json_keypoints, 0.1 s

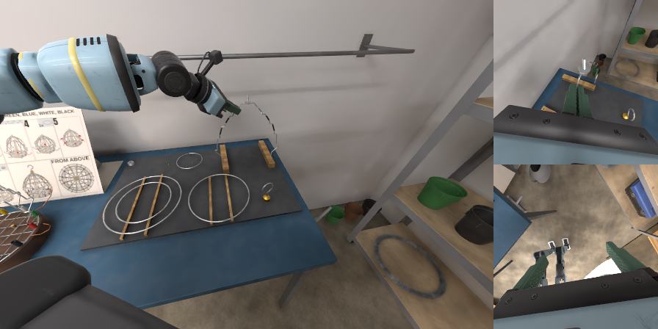R 383 -355 275, -1 0 -100, -1 -100 0, 110. L 683 215 265, 70 -42 -58, -65 -71 -27, 1. Base. Head 18 40. Camera 213 26 465, 73 24 -64, 31 -95 0
{"right": {"points": [384.2, -355.1, 394.9, 383.9, -289.7, 275.1, 382.5, -419.7, 274.7]}, "left": {"points": [599.3, 265.6, 334.3, 675.8, 207.3, 261.7, 689.9, 222.5, 267.6]}, "base": [0.0, 0.0, 0.000], "head": [0.315, 0.699]}

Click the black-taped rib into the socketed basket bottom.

{"right": {"points": [383.9, -354.6, 395.2, 383.7, -289.3, 275.3, 382.3, -419.3, 275.1]}, "left": {"points": [566.0, 272.1, 361.4, 634.8, 204.7, 289.1, 650.0, 217.2, 294.7]}, "base": [0.0, 0.1, 0.000], "head": [0.316, 0.699]}
